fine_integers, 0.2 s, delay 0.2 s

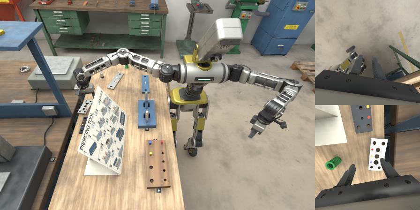R 39 -739 88, 0 0 -100, 8 -100 0, 72. L 419 219 176, 0 1 -100, 70 -71 0, 29. Base. Camera 884 -380 921, -68 10 -73, 8 100 5
3870,-73935,8752,-31390,-1226,-49,7202,41926,21885,17587,-28994,-11953,-63,2860,0,0,0

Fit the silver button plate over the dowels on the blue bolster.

3558,-76850,6930,-31295,2514,-63,6802,41953,21889,17571,-28992,-11951,-62,2860,20,-1,0
